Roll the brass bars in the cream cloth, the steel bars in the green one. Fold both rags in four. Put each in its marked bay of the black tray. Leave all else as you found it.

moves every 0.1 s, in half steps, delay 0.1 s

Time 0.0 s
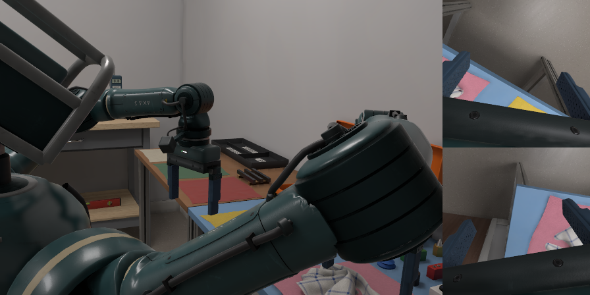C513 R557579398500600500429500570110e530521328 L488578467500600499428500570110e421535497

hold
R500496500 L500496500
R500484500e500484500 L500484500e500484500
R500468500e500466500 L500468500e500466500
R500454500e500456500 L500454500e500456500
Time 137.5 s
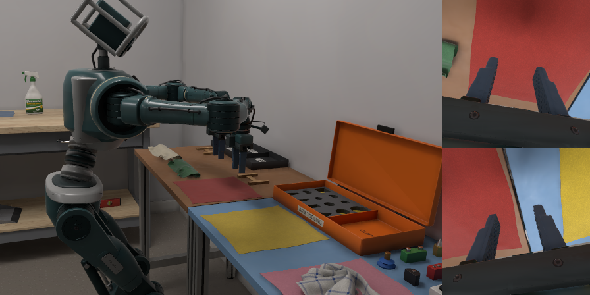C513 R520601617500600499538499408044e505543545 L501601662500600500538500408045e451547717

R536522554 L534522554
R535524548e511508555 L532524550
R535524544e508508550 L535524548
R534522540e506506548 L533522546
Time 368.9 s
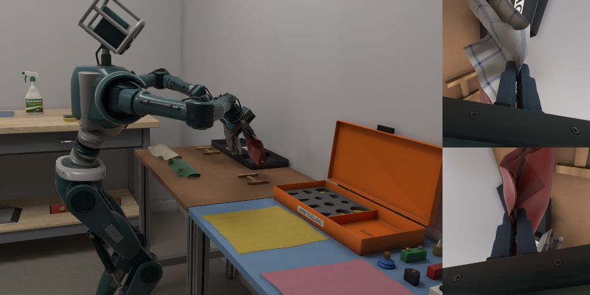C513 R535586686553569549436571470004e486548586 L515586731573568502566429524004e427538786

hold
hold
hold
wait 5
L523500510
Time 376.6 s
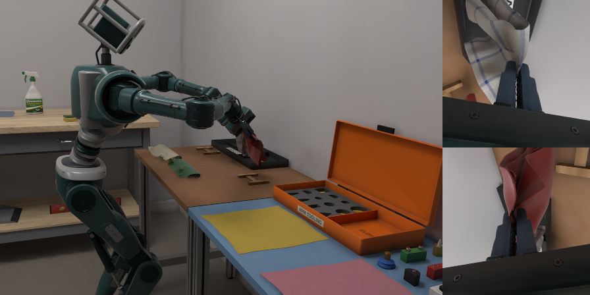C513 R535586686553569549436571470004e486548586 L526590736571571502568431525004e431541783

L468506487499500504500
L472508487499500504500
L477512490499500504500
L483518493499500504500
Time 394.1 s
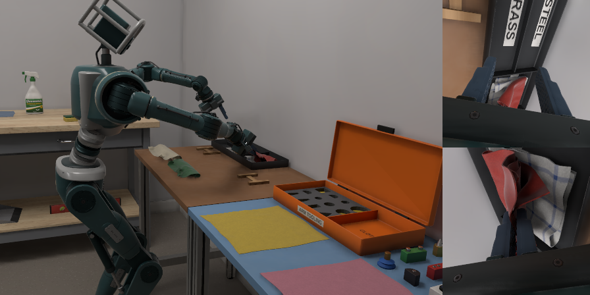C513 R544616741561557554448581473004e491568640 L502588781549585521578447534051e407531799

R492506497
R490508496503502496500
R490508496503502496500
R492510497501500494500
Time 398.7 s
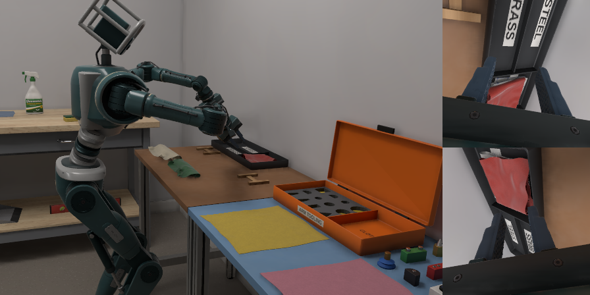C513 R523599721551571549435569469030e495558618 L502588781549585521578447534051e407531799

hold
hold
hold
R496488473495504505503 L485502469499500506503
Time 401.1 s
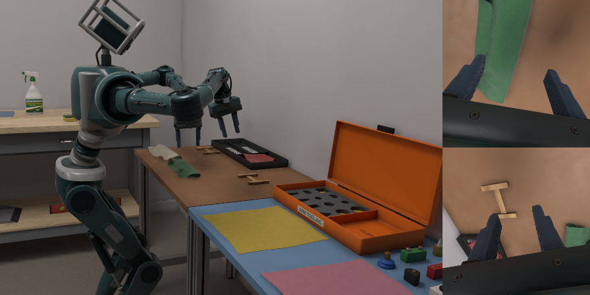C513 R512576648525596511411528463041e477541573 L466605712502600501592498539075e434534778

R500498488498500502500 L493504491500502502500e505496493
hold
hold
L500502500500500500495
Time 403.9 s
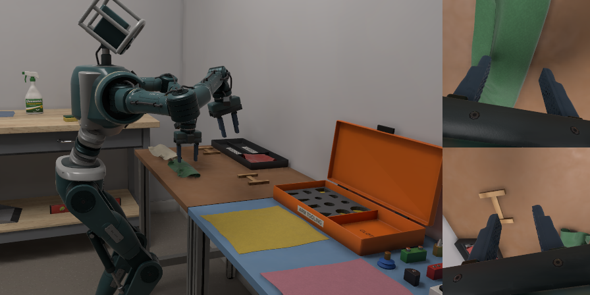C513 R511576645524597510411526462041e474540570 L466620710500600500592500539062e437543775

L500512500
L500512500
L500512500
L500512500
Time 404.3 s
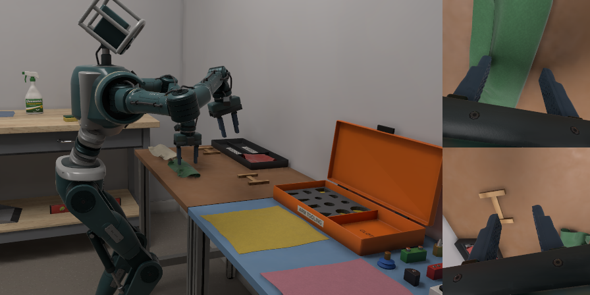C513 R511576645524597510411526462041e474540570 L466623710500600500592500539062e438545774

L500510500
L500510500
L500512500
L500512500
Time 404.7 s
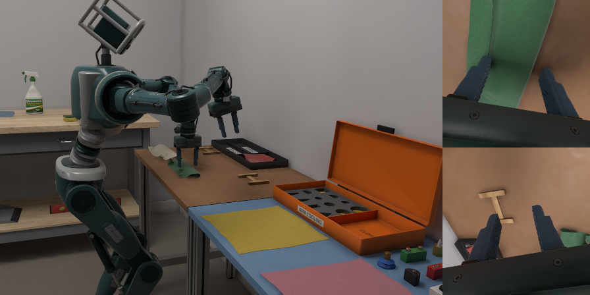C513 R511576645524597510411526462041e474540570 L466625710500600500592500539062e438546774

L500508500e503498496
hold
hold
hold
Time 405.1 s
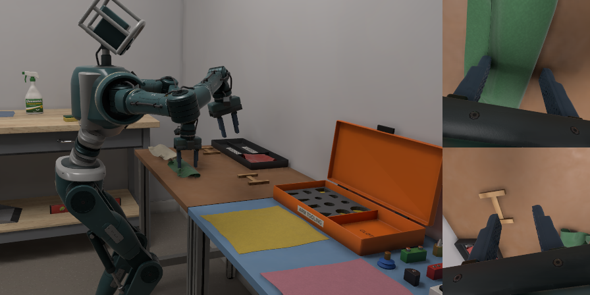C513 R511575645524597510411526462041e474541570 L466626709500600500592500539062e438546774

hold
L500500500500500500492
hold
hold
hold
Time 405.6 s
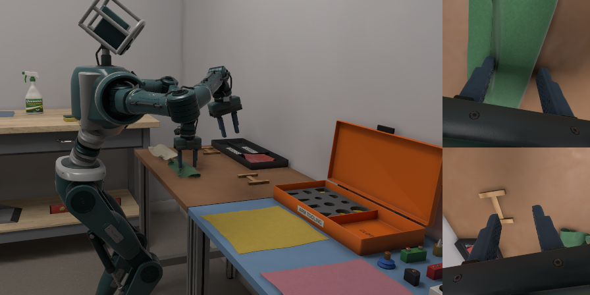C513 R511575645524597510411526462041e474541570 L466626709500600500592500539054e438546774

L500500500500500500494
hold
hold
hold
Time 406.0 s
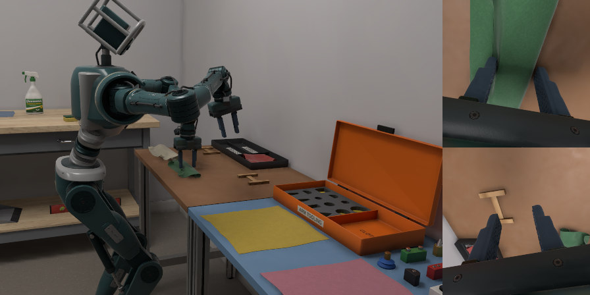C513 R511575645524597510411526462041e474541570 L466626709500600500592500539048e438546774

L500500500500500500494
hold
hold
hold
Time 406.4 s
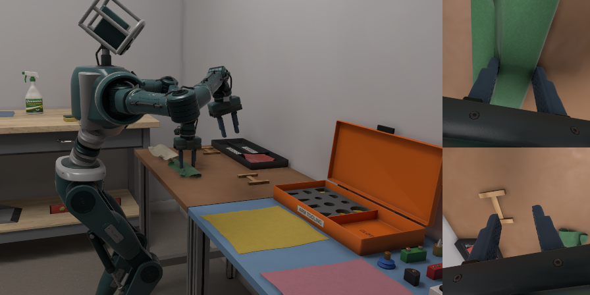C513 R511576645524597510411526462041e474541570 L466626709500600500592500539042e438546774

L502500500500500500490
L502502500500500500490
L500502500500500500490
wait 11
L502496502
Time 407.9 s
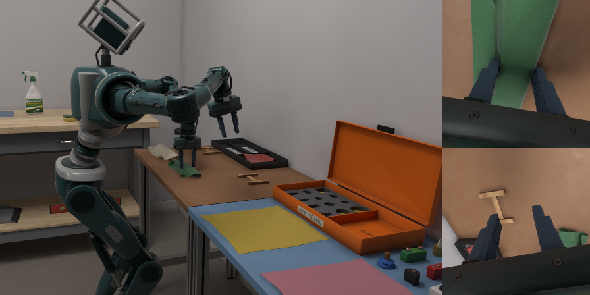C513 R511575645524597510411526462041e474541570 L466626709499600500592501539042e438546774

L502492502
L500486500
L500482498
L502482498
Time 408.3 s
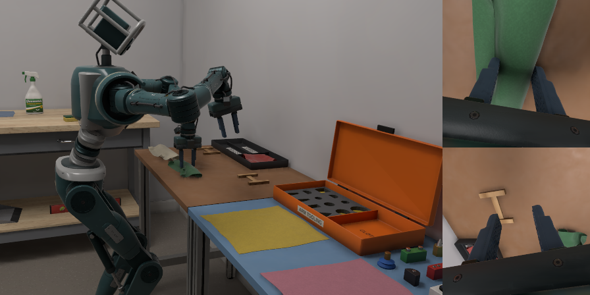C513 R511576645524597510411526462041e474541570 L466624710499600500592501539041e438545774

L502484500
L500484502500500498490
L498490502500500500468
hold
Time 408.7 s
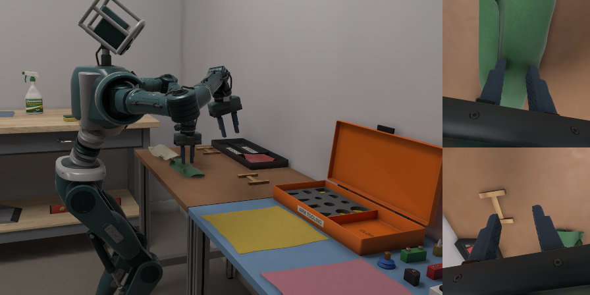C513 R511575645524597510411526462041e474541570 L466621710500600500592500539018e437544775

hold
L500500500
L500500500500500500513
hold
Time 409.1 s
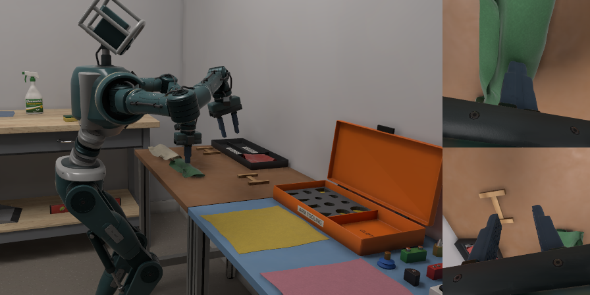C513 R511576645524597510411526462041e474541570 L466621710500600500592500539000e437544775

L500498500500500500526
hold
L500498500500500500522
hold
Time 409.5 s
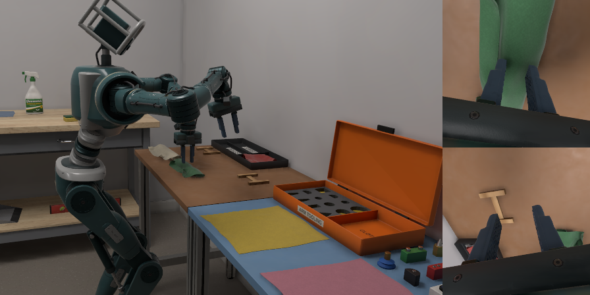C513 R511576645524597510411526462041e474541570 L466621710500600500592500539035e437543775

L502498500500500500518
hold
L500498500500500500518
L500498500
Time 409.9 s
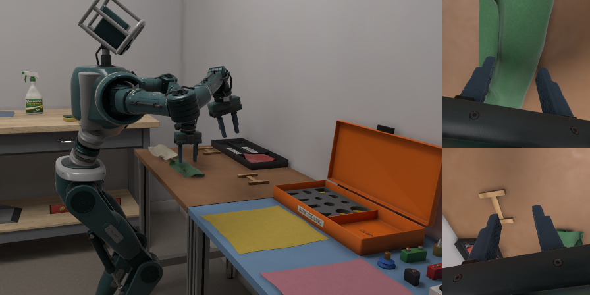C513 R511576645524597510411526462041e474541570 L467620710500600500592500539061e437543775

hold
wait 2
L502502500
L504506501
L504510501502500500504
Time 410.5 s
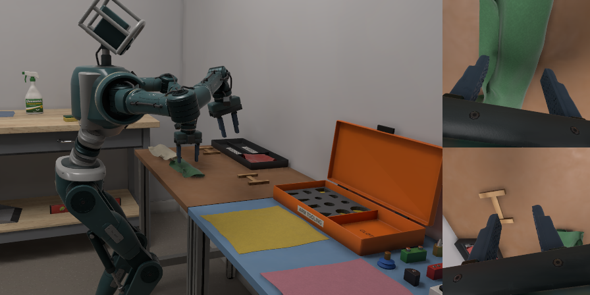C513 R511575645524597510411526462041e474541570 L467620710500600500592500539066e437543775

L504512501
L506510503
L504510503
L502508500
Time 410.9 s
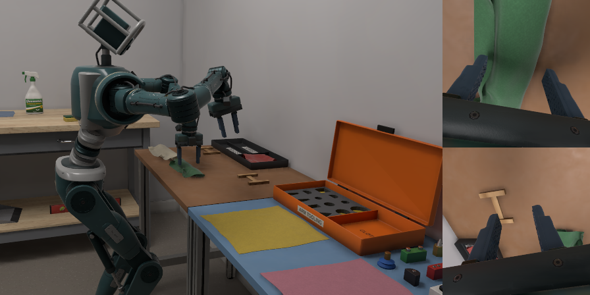C513 R511576645524597510411526462041e474541570 L468623710500600500592500539070e438545774

L500508500
L500506500
L500506500
L500506500
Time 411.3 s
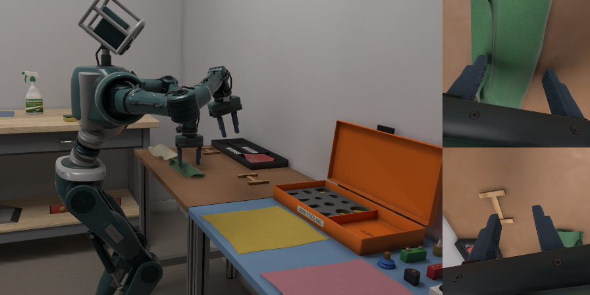C513 R511575645524597510411526462041e474541570 L468624710500600500592500539070e438546774

L500506500
L500506500
L500506500
L500506500
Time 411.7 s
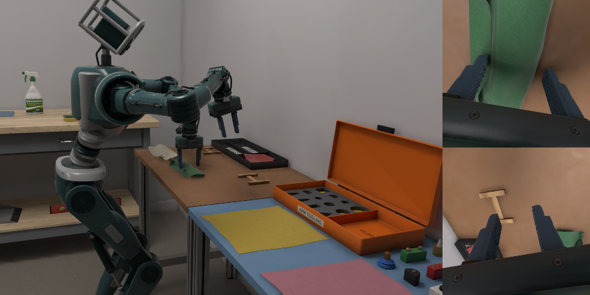C513 R511575645524597510411526462041e474541570 L468626710500600501592500539070e438546774

L500506500
L500506500
L500506498
L500506498
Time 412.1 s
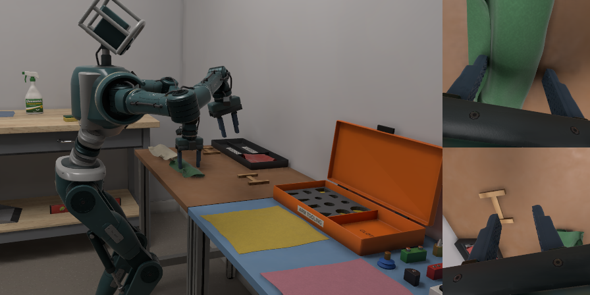C513 R511575645524597510411526462041e474541570 L468627710500600500592500539070e438547773

L500506500
L500508502
L500508500
L500500500
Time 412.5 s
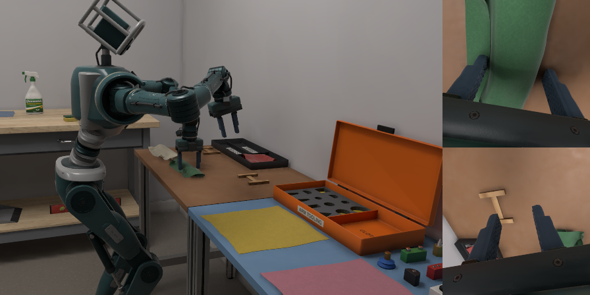C513 R511575645524597510411526462041e474541570 L468628710500600500592500539070e438548773

hold
hold
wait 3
L500500500500500498496
hold
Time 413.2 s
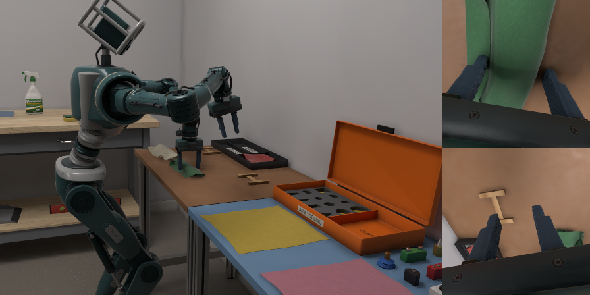C513 R511576645524597510411526462041e474541570 L468628710500600500592500539070e438548773

L500502502
hold
L500502500500502500496
hold
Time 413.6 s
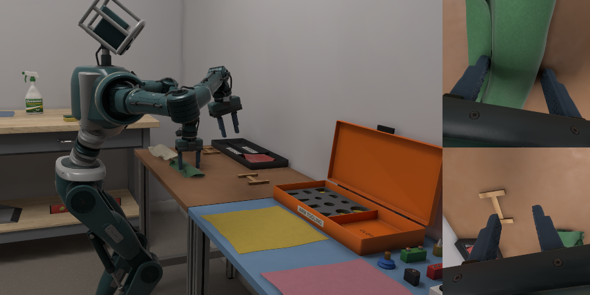C513 R511575645524597510411526462041e474541570 L468628710500600500592500539063e438548773

L500504500500500500495
hold
L502502502500500500496
hold
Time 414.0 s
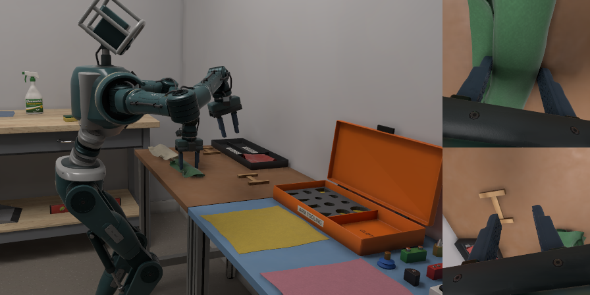C513 R511575645524597510411526462041e474541570 L468628710500600500592500539054e438548773

L502502500500500498494
hold
hold
hold
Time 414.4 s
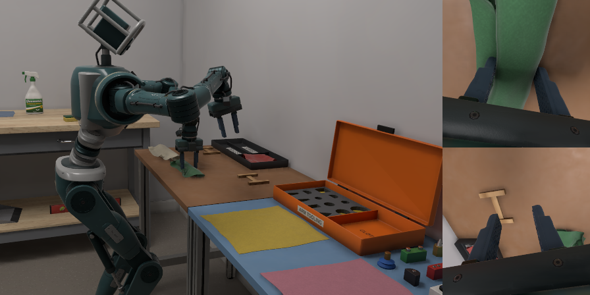C513 R511575645524597510411526462041e474541570 L468628710500600500592500539048e438548774

L502502500502500500497
hold
L502502500500500498495
hold
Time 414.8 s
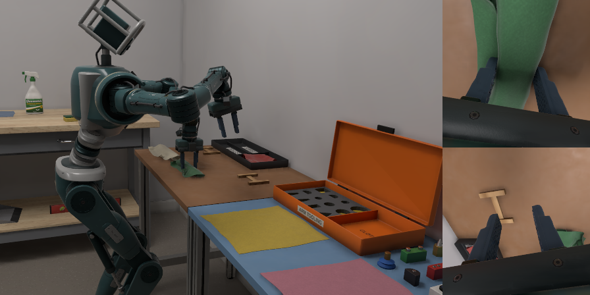C513 R511575645524597510411526462041e474541570 L468628710500600500592500539042e438548773

L500502500500500500490
L500502500500500500490
L500502500500500498490
hold
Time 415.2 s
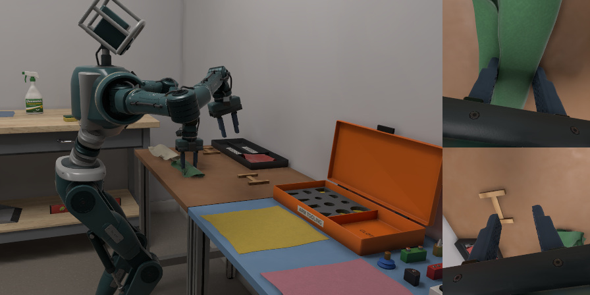C513 R511575645524597510411526462041e474541570 L468628710500600500592500539042e438548773

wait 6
L500498500500500500500
L500494500
L502490500
L502486500500498500500
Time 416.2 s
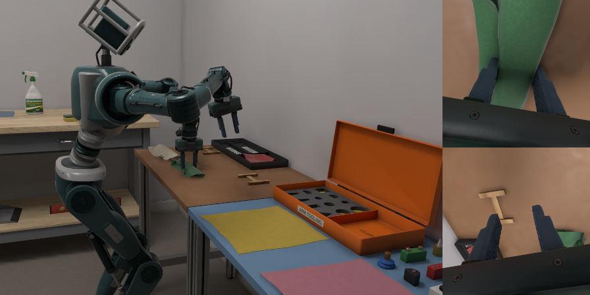C513 R511576645524597510411526462041e474541570 L468628710500600500592500539042e438548774

L500486500
L500486500
L500486498
L500484498
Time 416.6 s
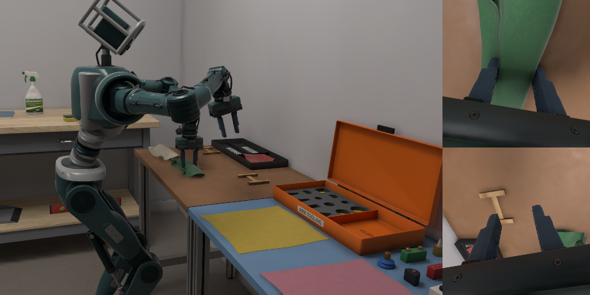C513 R511575645524597510411526462041e474541570 L468626710500600500592500539042e438547774

L500488500
hold
hold
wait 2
L500484500
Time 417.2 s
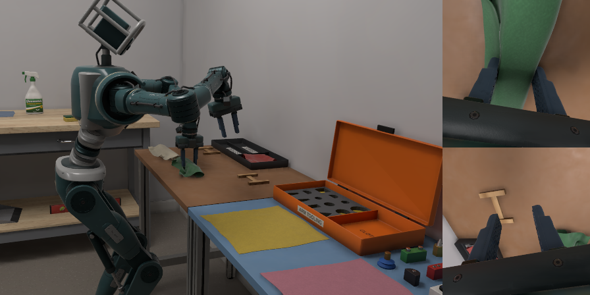C513 R511576645524597510411526462041e474541570 L468625710500600500592500539042e438546774

L502472502
L504468503
L502470502
L502470502
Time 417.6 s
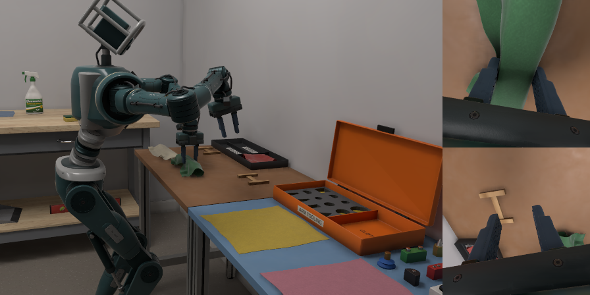C513 R511576645524597510411526462041e474541570 L469620711500600500592500539042e437543775

L502470502
L503470505
L505472507
L508474515
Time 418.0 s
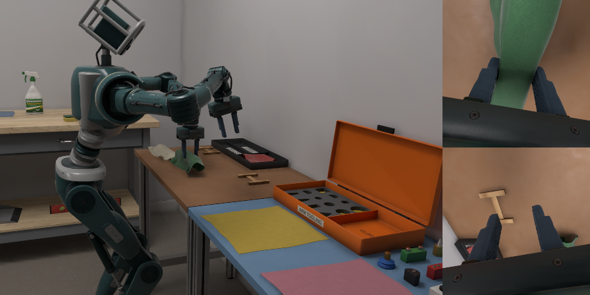C513 R511576645524597510411526462041e474541570 L469614712500600500592500539042e436541776

L511474520500500498500
L513476522501500496500
L512476524503500494500
L515478531503500494500e485482516
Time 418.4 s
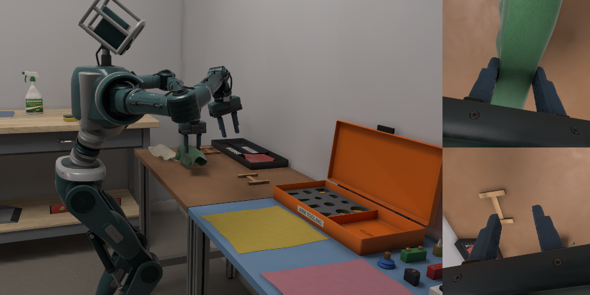C513 R511576645524597510411526462041e474541570 L472609716502600501592498539042e434538779

L519480535503500494500e483480517
L518482537503500494500
L518480537503500494500
L518480537503500494500
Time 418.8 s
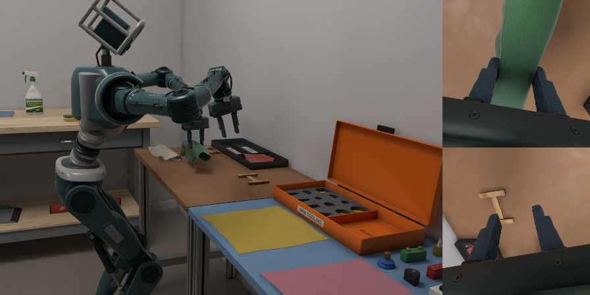C513 R511576645524597510411526462041e474541570 L476606724506600503592493539042e430535783

L518480537503500494500
L520482540503500494500
L520482540503500494500
L522486540503500494500
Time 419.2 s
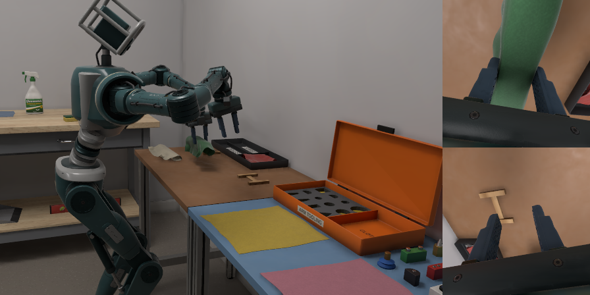C513 R511576645524597510411526462041e474541570 L480603733510599505591489539042e426534786

L522488540503500494500
L524490540503500494500
L524490540503500492500
L523492542503500492500e486492510
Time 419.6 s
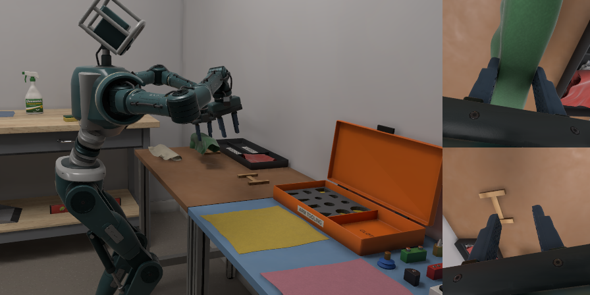C513 R511576645524597510411526462041e474541570 L485601742515599507591483538041e423534789

L523492542503500494500
L527494543503500492500
L527496543504500490500
L523496542503500494500
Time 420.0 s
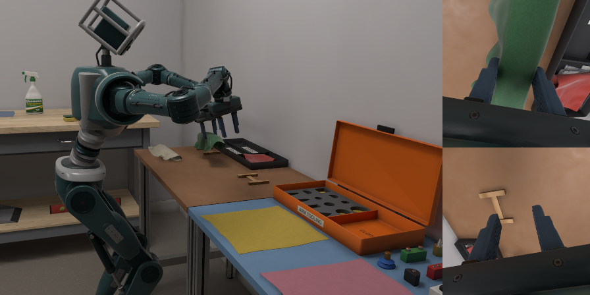C513 R512576645524597510411526462041e474541570 L491601751521597509590477538041e421534791

L526494541503500494500
L526496541503500494500
L524496540503500492500
L523494542500500498500
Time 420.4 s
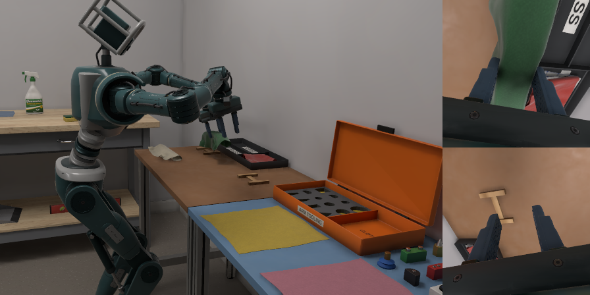C513 R512576645524597510411526462041e474541570 L496601761527596512588471537041e419535792

L527494543501500496500
L526496541503500492500e495500503
L524494540504500490500e495496503
L525492543503500492500
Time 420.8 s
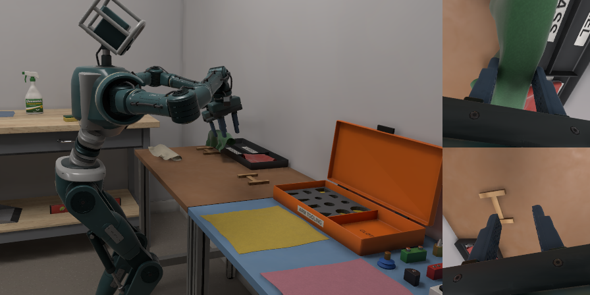C513 R512575645524597510411526462041e474541570 L502601770530594513587467537042e418536793

L525496543503500492500
L526496539503500492500
L526494537503500492500
L527494533503500492500
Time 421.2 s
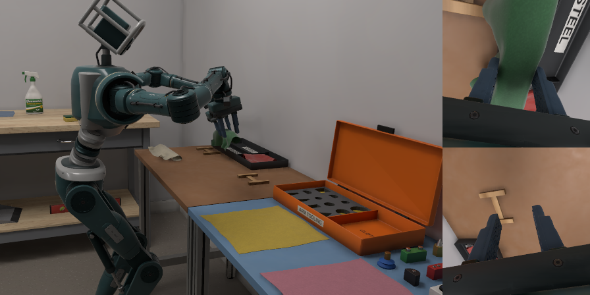C513 R511576645524597510411526462041e474541570 L508601780535593514585462536042e419538793

L525496532503500492500
L525496530503500494500
L528496529503500494500
L528496525503500492500
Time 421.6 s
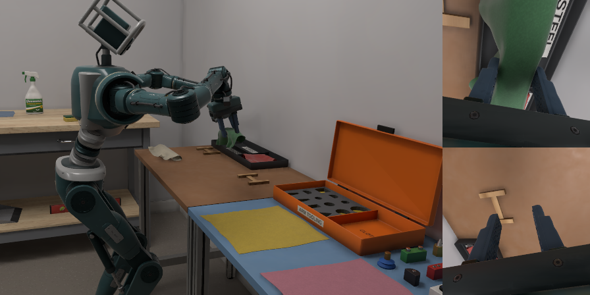C513 R511576645524597510411526462041e474541570 L513601786539591516584458535042e420539792

L527496523503500492500
L527498523503500494500
L527498521503500494500
L527496521503498492500e514500488
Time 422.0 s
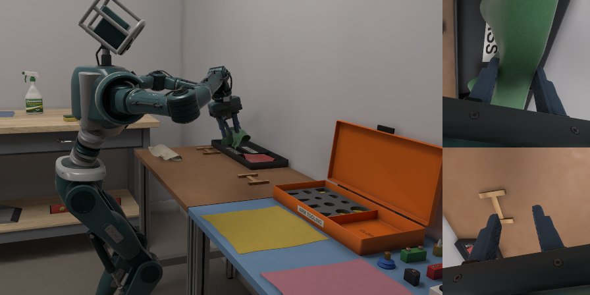C513 R511576645524597510411526462041e474541570 L520602793543588518581453534042e424542789

Re500502498 L527496523503498492500e516502486
Re500500498 L527496523503500492500e517508484
L527498523503500492500e516506486
L527498521503500494500
